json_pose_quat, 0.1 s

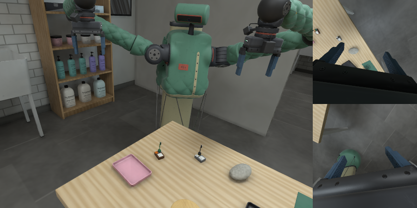R 553 -549 319, 6 2 -100, -1 -100 -3, 103. L 764 80 317, -1 0 -100, -1 100 0, 104. Camera 1410 -322 499, -89 8 -44, 6 100 6
{"right": {"position": [0.553, -0.549, 0.319], "rotation": [0.013, -0.999, 0.006, -0.032], "gripper": 0.103}, "left": {"position": [0.764, 0.080, 0.317], "rotation": [0.004, 0.003, -1.000, 0.001], "gripper": 0.104}}

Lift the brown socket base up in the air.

{"right": {"position": [0.548, -0.560, 0.312], "rotation": [0.038, -0.995, 0.019, -0.089], "gripper": 0.096}, "left": {"position": [0.767, 0.065, 0.311], "rotation": [0.014, 0.012, -1.000, 0.002], "gripper": 0.098}}
